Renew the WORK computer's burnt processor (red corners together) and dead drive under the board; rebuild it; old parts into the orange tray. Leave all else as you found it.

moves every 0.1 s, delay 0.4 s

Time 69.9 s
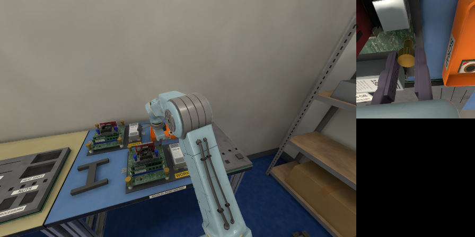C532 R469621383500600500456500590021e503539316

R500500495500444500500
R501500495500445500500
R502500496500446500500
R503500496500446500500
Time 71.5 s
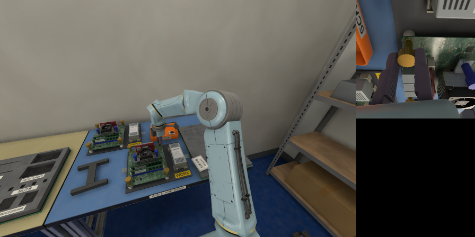C532 R472620378499600500558501419021e526540324

R500500503500462500500
R500500502500474500500
R500500501500487500500
hold
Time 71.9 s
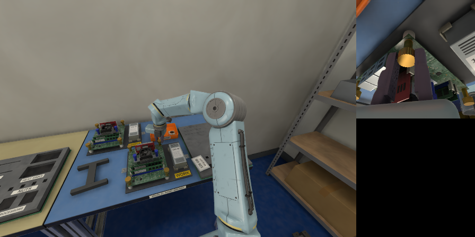C532 R473620380500600500599500485021e531543328

hold
R500500500500500500510
R500500500500500500508
hold
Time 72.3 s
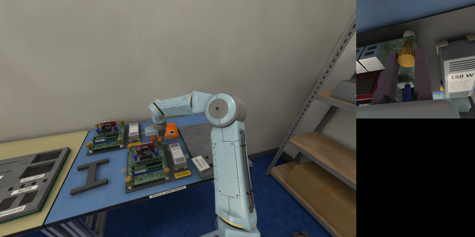C532 R473620381500600500597500526021e533545331

hold
R500500500500501500500
R501500499500509500500
R503500498500521500500
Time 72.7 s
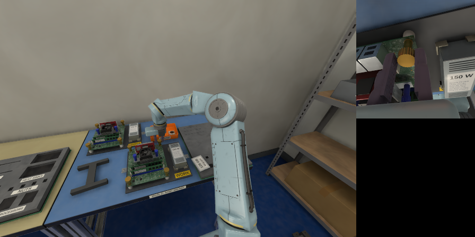C532 R473620381500600500597500526030e533545331

R502500496500535500500
R500500494500545500500
R498499494500549500500e493493491
R498499495500551500500
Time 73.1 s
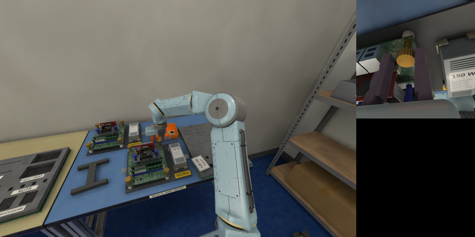C532 R474620381500600500599500516030e533545330

R497500495500551500500
R495500496500551500500
R495500497500551500500
R494500498500552500500
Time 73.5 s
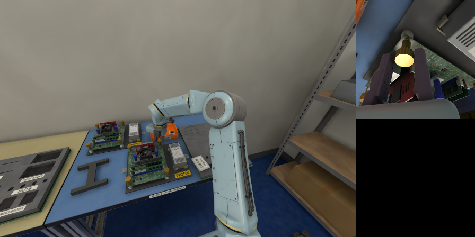C532 R474620379500600500587500450030e530542327

R493500499500553499500
R493500501500553499500
R494500502500553500500
R495500503500554500500
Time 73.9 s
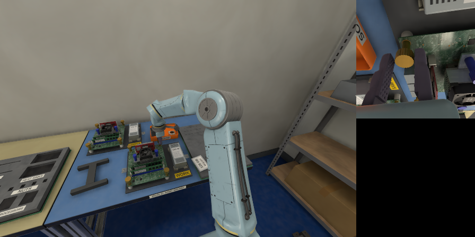C532 R472620377499600500527500404030e524539323

R495500504500553500500
R495500505500554500500
R497500505500555500500
R498500506500555499500e490502500
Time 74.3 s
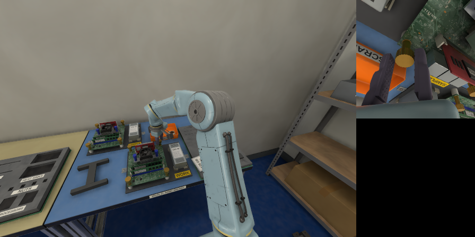C532 R469620377499600500448500415030e518538320

R500500507500556499500e490503500
R502501507500556500500
R502500506500555500500
R503500506500556500500
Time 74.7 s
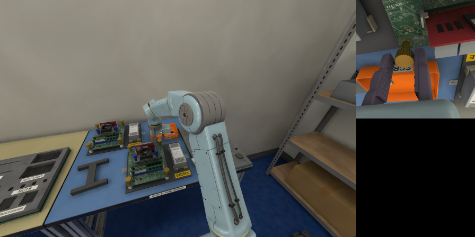C532 R467620380499600500402499481030e512538318

R504500505500556500500
R506500503500556500500
R507500502500556500500
R507500501500556500500
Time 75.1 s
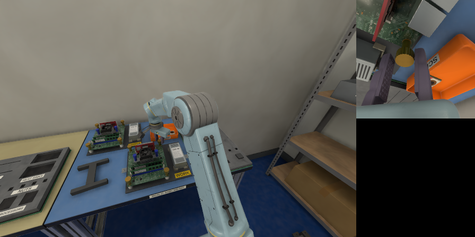C532 R468620383500600500421500561030e507539318

R507500500500556500500
R506500498500555500500
R506500496500556500500
R505500495500556500500
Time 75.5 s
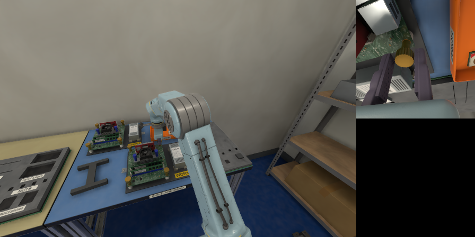C532 R470620384500600500495500600030e502540316

R504500495500555500500e492498491
R501500495500545500500
R499500496501533500489
R498500497500517500500
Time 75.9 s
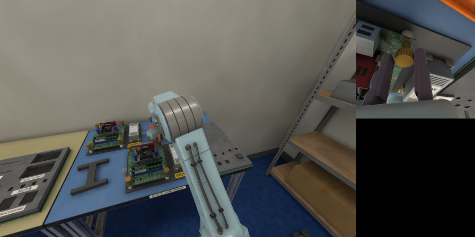C532 R473620383499600499572501570030e498539312

R499500499500506500500e494502497
hold
R500500500500499500493
hold
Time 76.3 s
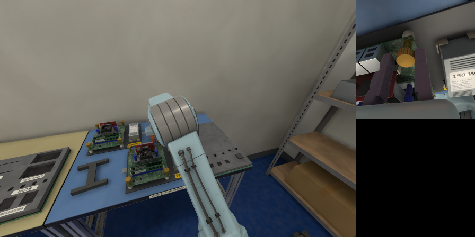C532 R473621381499600500599501516026e494539309

hold
hold
R500500501500488500500
R499500503500475500500
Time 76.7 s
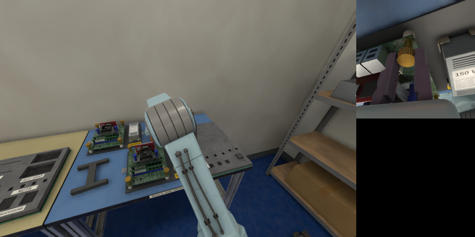C532 R473620381499600500599501514022e492539308

R498500504500461500500
R497500504500450500500
R496500504500444500500
R496500503500444500500
R495500502500444500500
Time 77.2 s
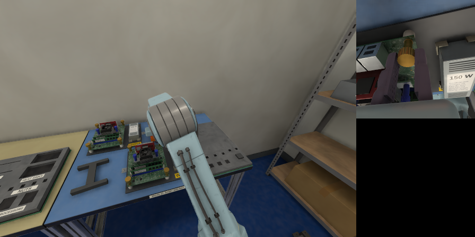C532 R473620381499600500595501532022e494539309

R495500501500444500500
R495500500500445500500
R495500499500445500500
R495500497500445500500
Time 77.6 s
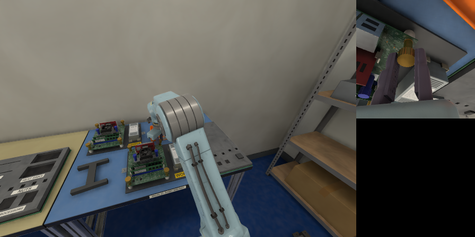C532 R472620383499600500542501591022e499539312

R496500497500444500500
R497500496500444500500
R498500495500444500500
R499500495500444500500
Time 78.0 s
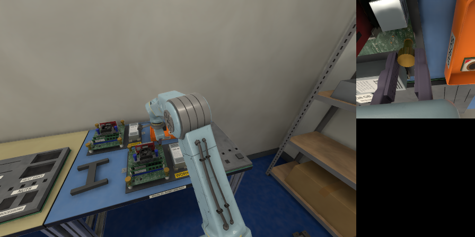C532 R470620383500600500460500592022e503539315

R500500495500445500500
R501500495500445500500e516498505
R502500495500444500500
R503500496500445500500
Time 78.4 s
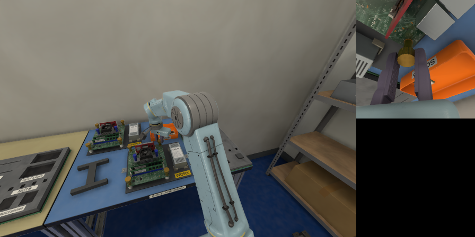C532 R468620381500600500405500530022e508539317

R504500496500446500500
R505500497500447500500
R505500498500447500500
R505500499500447500500
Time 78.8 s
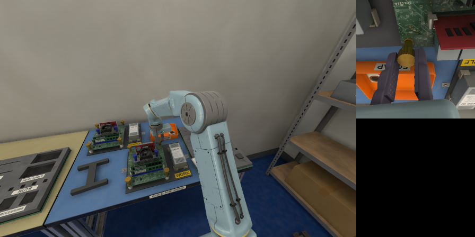C532 R468620379500600501414500448022e514538319

R505500500500447500500
R505500501500448500500
R505500502500448500500
R504500503500448500500
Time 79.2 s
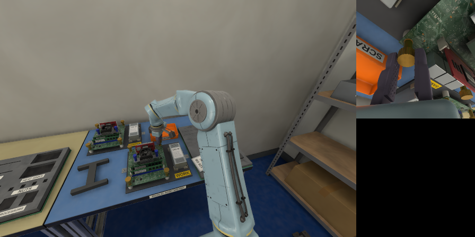C532 R470620378499600501479500402022e519538320

R504500504500448500500
R503500504500449500500
R502500505500449500500
R501500505500453500500
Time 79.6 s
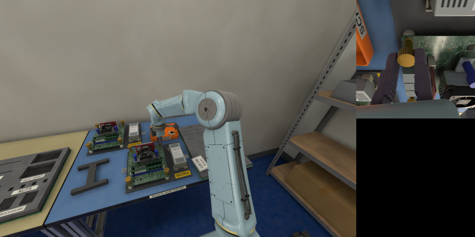C532 R472620378499600500556501417022e525539323

R500500504500461500500e509508510
R500500503500472500500e507507508
R500500502500486500500
hold
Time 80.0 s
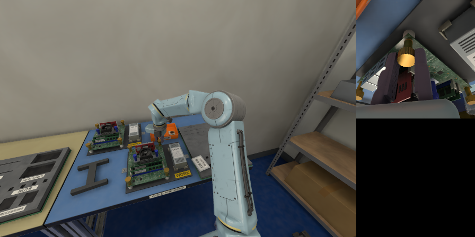C532 R473620380499600500598501481022e530542327

hold
R500500500500501500510
R500500500500501500508
hold
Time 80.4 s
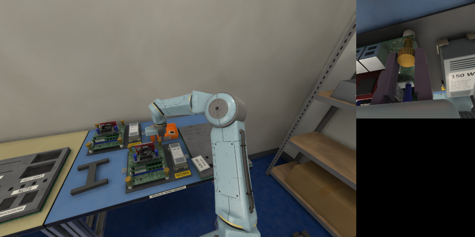C532 R473620381500600500597500524022e533545330

hold
hold
R501500499500508500500
R503500498500520500500
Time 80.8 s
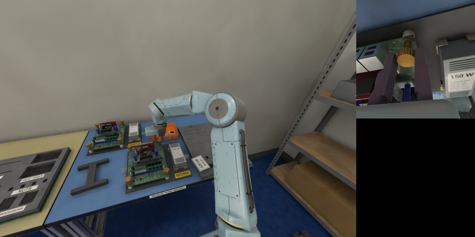C532 R473620381500600500597500524029e533545330

R502500496500533500500
R501500495500545500500
R499500494500551500500
R497500494500552500500
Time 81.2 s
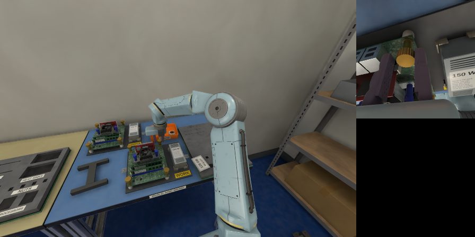C532 R474620381500600500599500515030e532544330

R496500495500552500500
R495499496500552500500
R495499497500552500500
R494500498500552499500
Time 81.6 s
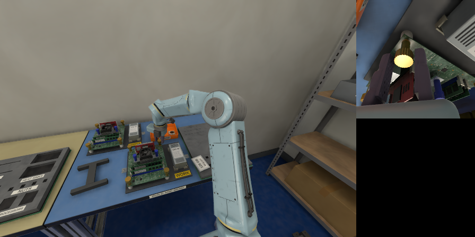C532 R474620379499600500586501449030e529541326

R494500500500552499500
R493500501500552500500
R494500502500552500500e489500497
R494500503500553500500e489501498
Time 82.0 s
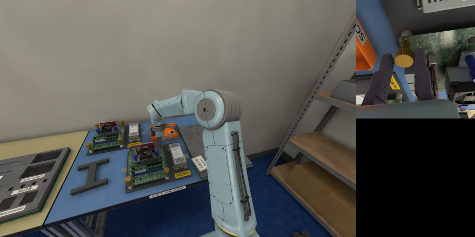C532 R472620377499600500524500403030e523538321

R495500504500554500500e488501498
R496500505500555500500
R497500506500555500500
R498500506500554500500
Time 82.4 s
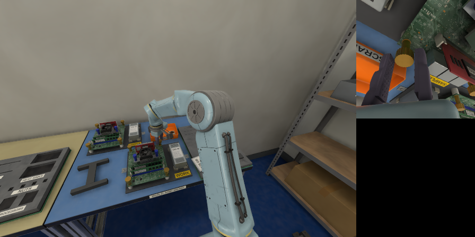C532 R469620377499600500448500415030e517538319

R500500506500554500500
R501501507499554500500
R502501507499555500500
R504500506500555500500
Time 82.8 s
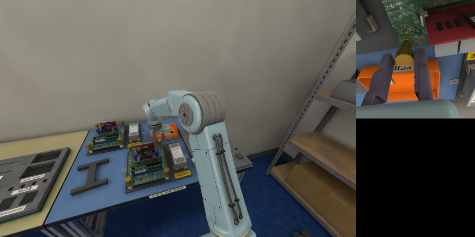C532 R467620380499600500402499482030e512538318

R505499504500554499500
R506500503500555500500
R506501502500554500500
R507499501500555500500
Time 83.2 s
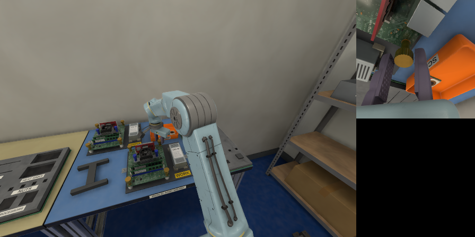C532 R468620383499600500420500561030e506539317

R506500500500555500500
R507500498500554500500
R506500497500554500500e493499493
R505500496500555500500e493499492
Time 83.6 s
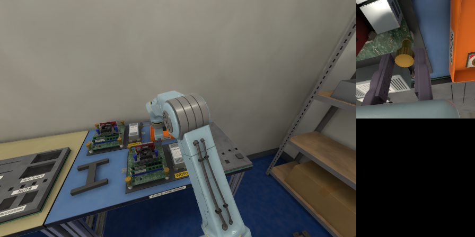C532 R470620384499600500491500600030e502540315

R504500496500551500500
R500500495500540500500
R498500496500528500489
R499500498500514500500
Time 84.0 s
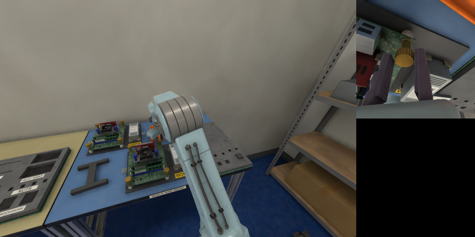C532 R473620383499600500568501573030e498539312

hold
R500500499500500500493
hold
hold
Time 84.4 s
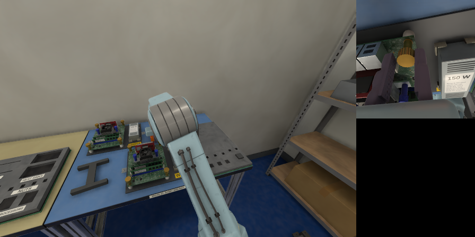C532 R473620381499600500596501527023e494539309

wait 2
R500500500500488500500
R499500502500474500500
R498500502500460500500
R497500503500450500500
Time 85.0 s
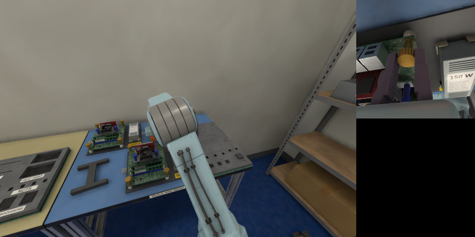C532 R473620381499600500597501526022e493539308

R497500503500446500500
R496500502500445500500
R496499501500445500500
R496499500500445500500
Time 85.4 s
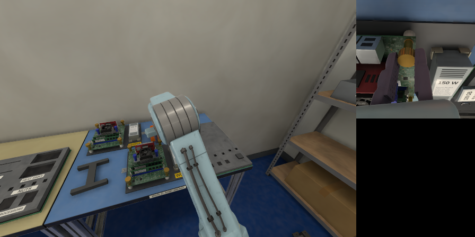C532 R473620382499600500582501558022e496539310

R496499499500446500500
R496499498500446500500
R497499497500446500500
R497499497500445500500
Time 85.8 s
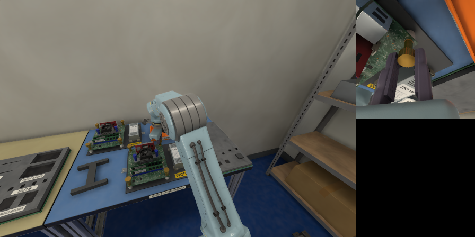C532 R471620383499600500512501599022e500539314

R498499496500444500500
R499499496500446500500
R500499496500446500500
R501499496500445501500e515498505
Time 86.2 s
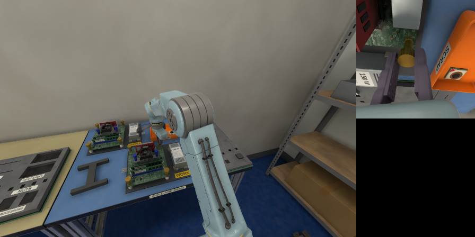C532 R469620382500600500435500576022e505539316

R502499496500445501500e516498505
R502499496500446500500e514499504
R503499496501446500500
R504500497500446500500
